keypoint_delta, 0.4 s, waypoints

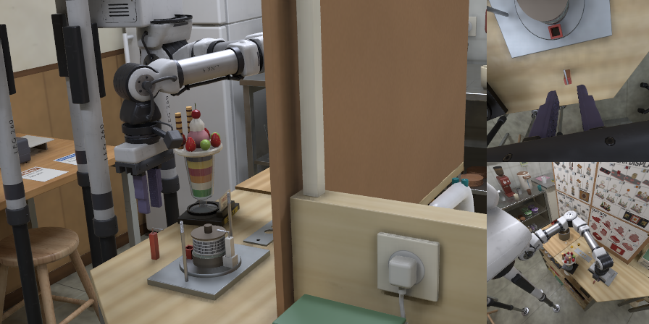R -197 440 1207, 1 100 -1, -50 -1 -87, 26. Base. Camera 551, -2 29 96, 100 6 0

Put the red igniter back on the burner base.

R500567501501500500498500501 B500500500
